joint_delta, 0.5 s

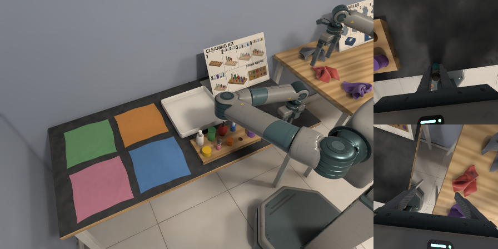R joints 90 67 -72 106 -85 107 -140, 538 -439 1000, 0 0 -100, 0 -100 0, 128. L joints 84 15 -93 130 -98 90 -74, 378 -3 836, 0 0 -100, -16 -99 0, 22. Torso joints 633. Base. Camera -34 849 1810, 56 -35 -75, -56 -83 -4

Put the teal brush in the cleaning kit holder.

L531497532505549513505495 B500500500
